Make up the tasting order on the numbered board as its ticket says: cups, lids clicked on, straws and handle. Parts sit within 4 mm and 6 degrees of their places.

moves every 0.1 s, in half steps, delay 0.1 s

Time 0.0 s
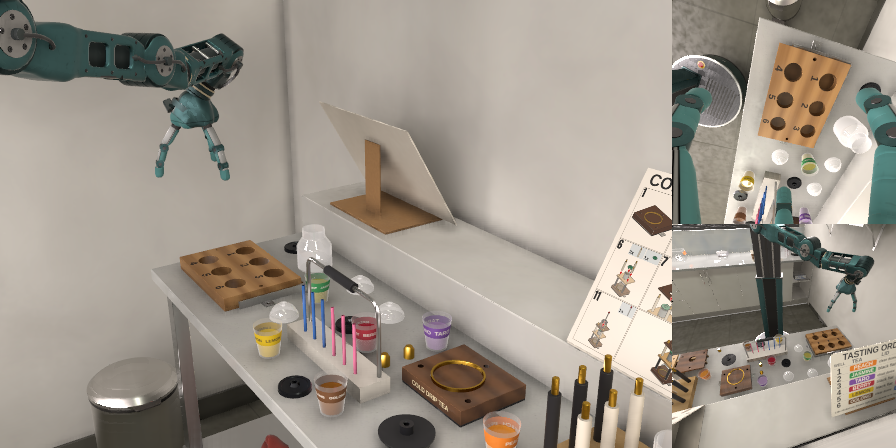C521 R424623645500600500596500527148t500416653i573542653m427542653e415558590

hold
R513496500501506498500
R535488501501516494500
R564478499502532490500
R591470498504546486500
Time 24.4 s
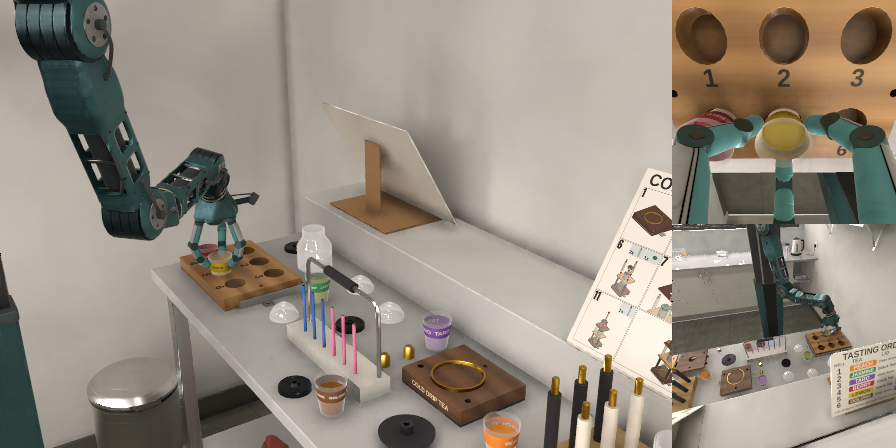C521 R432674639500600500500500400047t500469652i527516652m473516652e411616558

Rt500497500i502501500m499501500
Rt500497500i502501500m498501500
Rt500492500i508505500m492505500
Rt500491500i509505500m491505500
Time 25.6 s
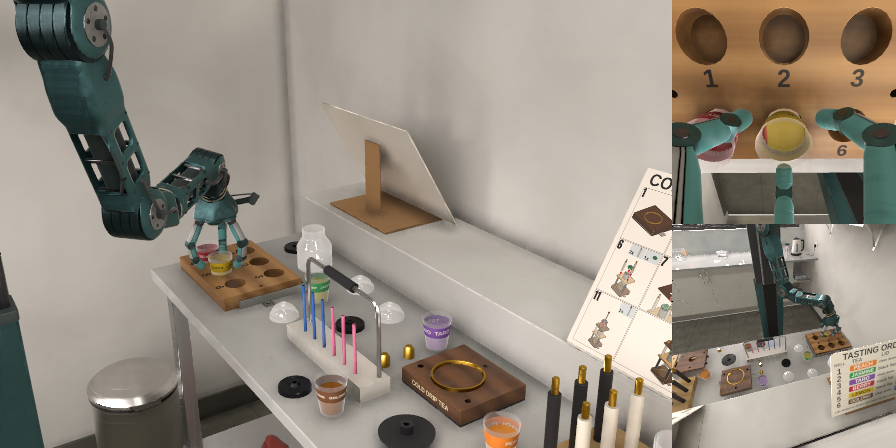C521 R432674639500600500500500400072t500456652i538522652m462522652e411616558

R515468491500502500500
R536466484500506500500
R562472471499512502500
R585478460499516502500
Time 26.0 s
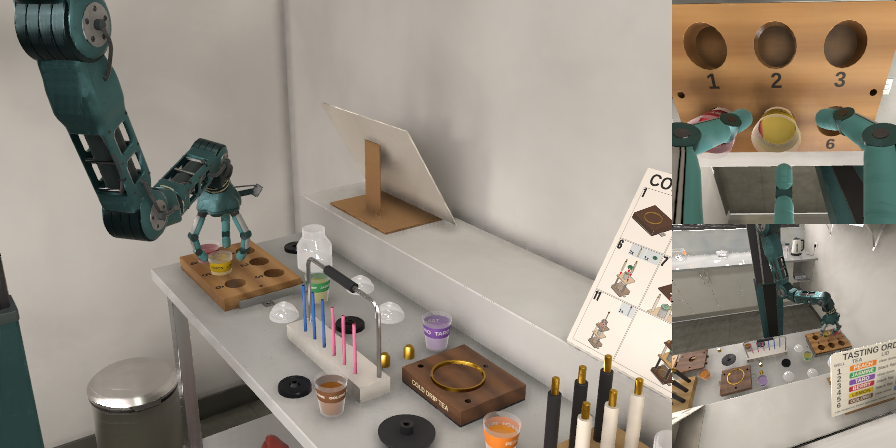C521 R435668637500600500498500400072t500456652i538522652m462522652e412617558

R598486455500520500500
R603492453500524500500
R606498452498526499500
R606504452498526499500
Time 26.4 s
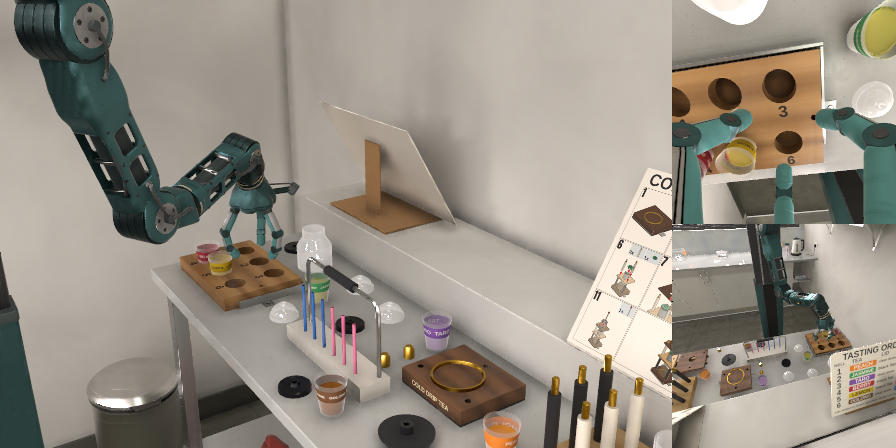C521 R453664629500600500486500401072t500456652i538522652m462522652e417616555

R601508454499522497500
R593514457499520497500
R575514466500516500500
R553512476500510500500
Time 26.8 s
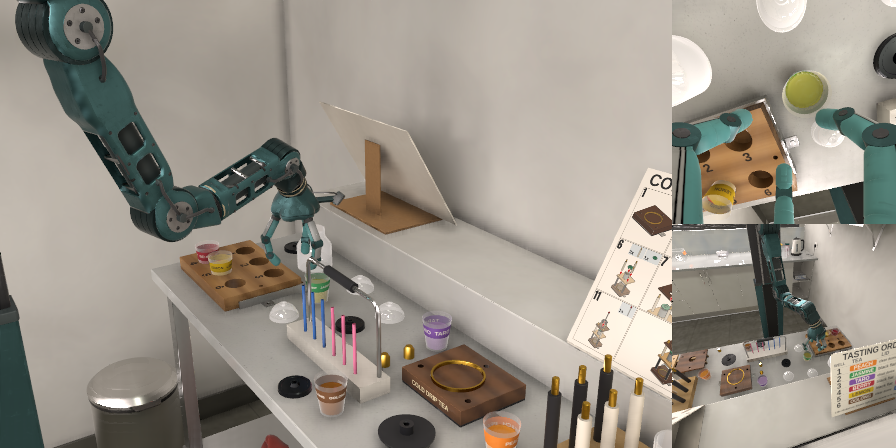C521 R478666618500600500466500406072t500456652i538522652m462522652e425615555

R530506487
R511504494
hold
hold
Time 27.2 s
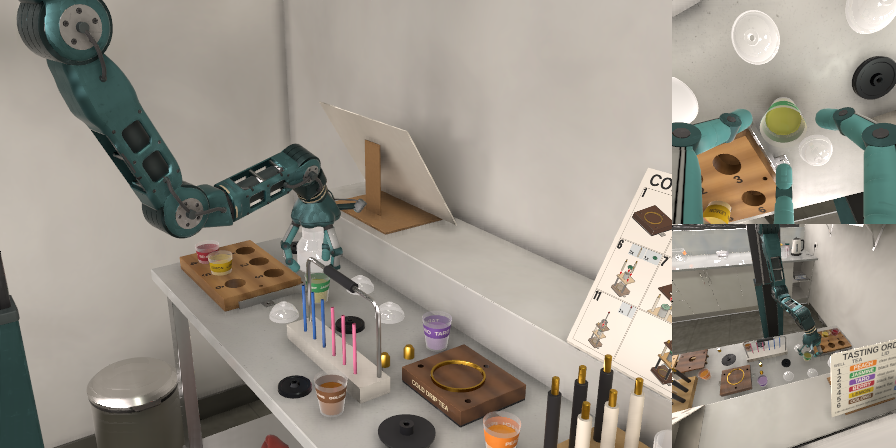C521 R486668614499600500462500407072t500456652i538522652m462522652e429613555

hold
R497514501
R497530501
R497536501
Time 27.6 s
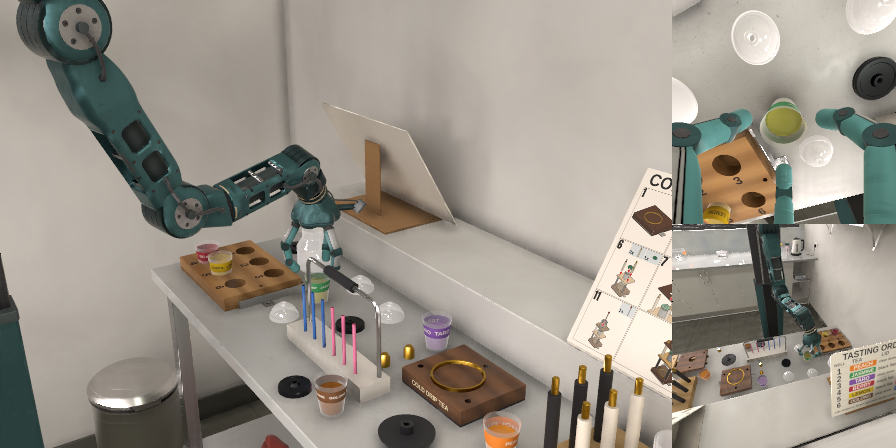C521 R485669614500600500462500407072t500456652i538522652m462522652e429614555

R500530500
R500516500
hold
R500500500
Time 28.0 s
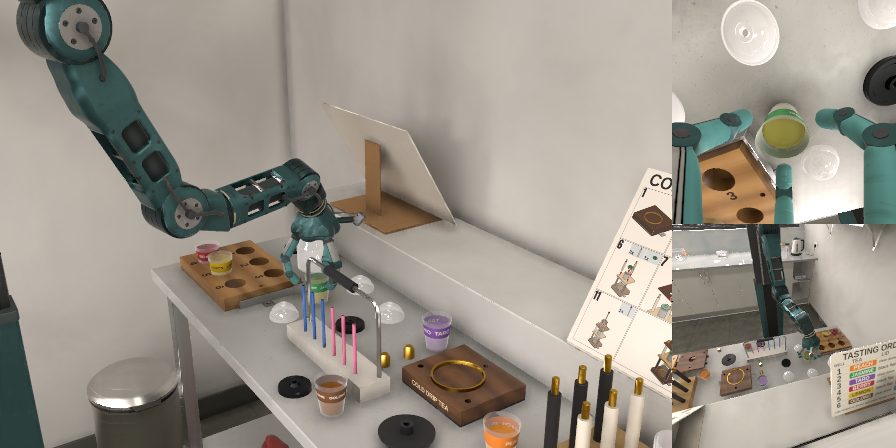C521 R485675614500600500462500407072t500456652i538522652m462522652e429614555

hold
Rt500502500i498499500m502499500
Rt500508500i493496500m507496500
Rt500511500i490494500m510494500
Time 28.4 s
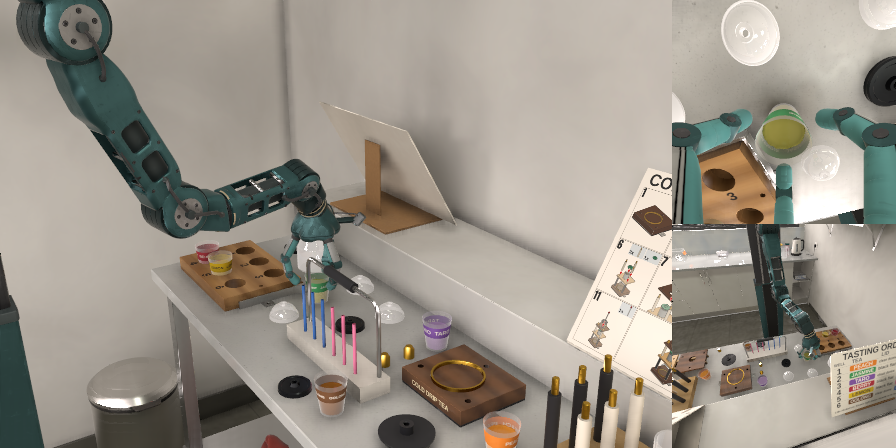C521 R485675614500600500462500407071t500456652i538522652m462522652e429614555

Rt500511500i490494500m510494500
Rt500501500i499499500m501499500
Rt500504499i494497498m505497498
Rt500507498i491495497m509495497
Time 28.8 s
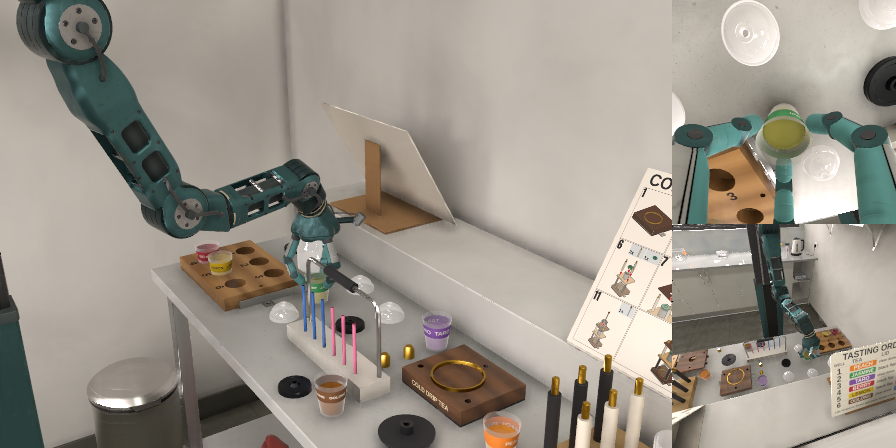C521 R485675614500600500462500407050t500467652i529517653m471517652e429614555

Rt500510497i488493496m512493496
R500498500t500508498m510494497
R497480503
R490462511500498500500
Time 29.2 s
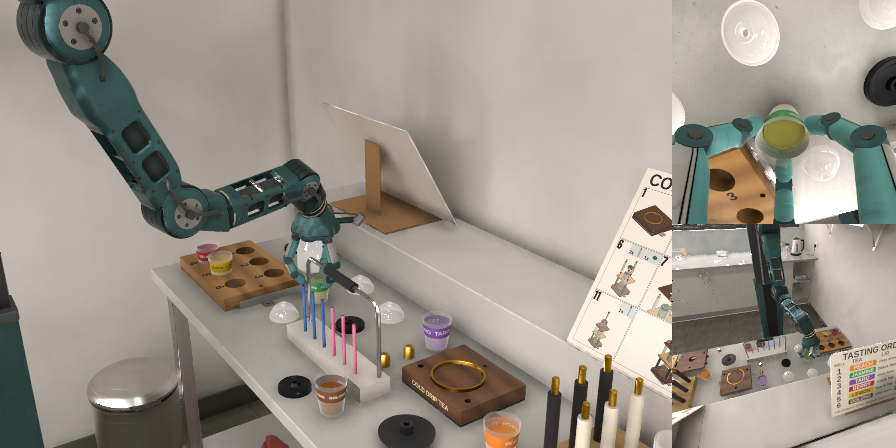C521 R485675614500600500462500407046t500468652i527515652m473516651e429614555

R472452531500492500500
R452450551500486500500
R436458567500480500500
R426470578500474500500
